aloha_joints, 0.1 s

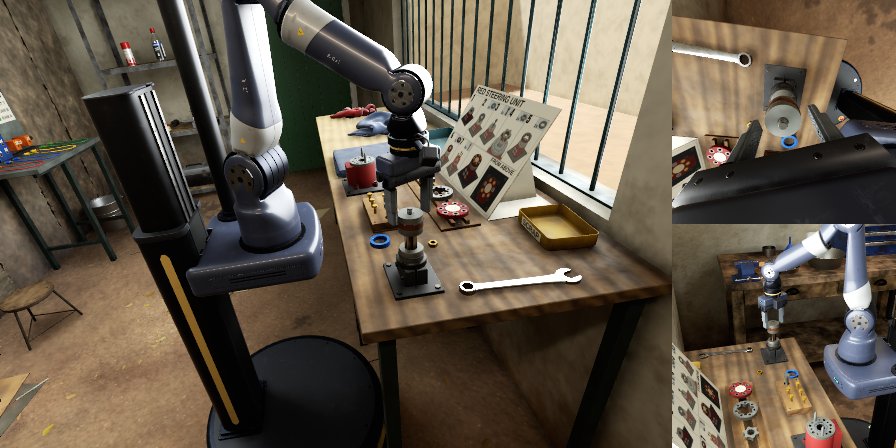R joints 30 17 106 0 58 -143, 355 -171 163, -1 0 -100, -92 -39 0, 68. Torso joints 501. Base. Camera 194 -766 491, 3 87 -48, 99 -10 -12
[0.526, 0.291, 1.850, 0.000, 1.007, -2.499, 0.62, 0.501, 0.000, 0.000, 0.000]

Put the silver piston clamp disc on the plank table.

[0.525, 0.292, 1.849, 0.000, 1.006, -2.499, 0.34, 0.501, 0.000, 0.000, 0.000]
